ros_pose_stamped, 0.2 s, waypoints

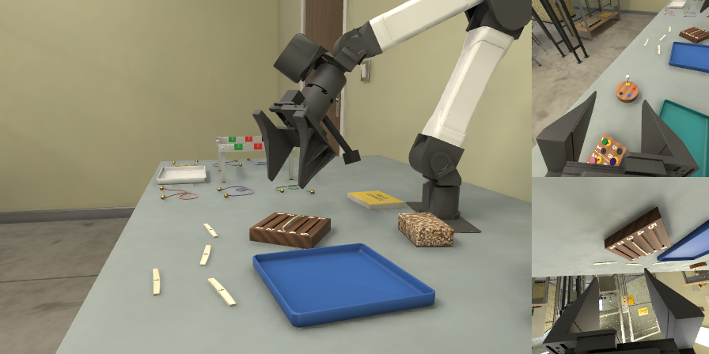R 337 -237 83, 52 45 -73, -66 76 0, 75. L 321 372 124, 63 -64 -45, -77 -58 -26, 75. Camera 342 460 217, 5 -98 -19, -100 -5 -1
right_pose: {position: {x: 0.3374, y: -0.2371, z: 0.0825}, orientation: {x: -0.326, y: 0.870, z: 0.128, w: 0.348}}
right_gripper: {position: 0.0750}
left_pose: {position: {x: 0.3208, y: 0.3717, z: 0.1237}, orientation: {x: 0.727, y: -0.440, z: 0.510, w: 0.130}}
left_gripper: {position: 0.0750}

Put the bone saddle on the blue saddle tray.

right_pose: {position: {x: 0.3213, y: -0.1997, z: 0.0745}, orientation: {x: -0.490, y: 0.795, z: 0.198, w: 0.298}}
